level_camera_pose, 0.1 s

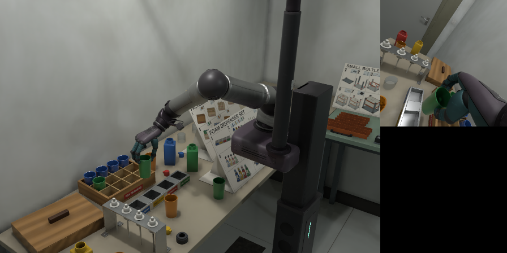R -186 814 1401, -17 98 -12, -81 -21 -55, 46, tips 15 15 124, 24 76 125, 6 76 125, -10 43 56, -22 41 51. Base. Camera 1026, 0 43 90, 100 0 0
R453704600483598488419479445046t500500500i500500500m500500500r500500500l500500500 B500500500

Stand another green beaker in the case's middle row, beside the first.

R440704608481598492409479463032t501516498i499492499m500493498l501499500
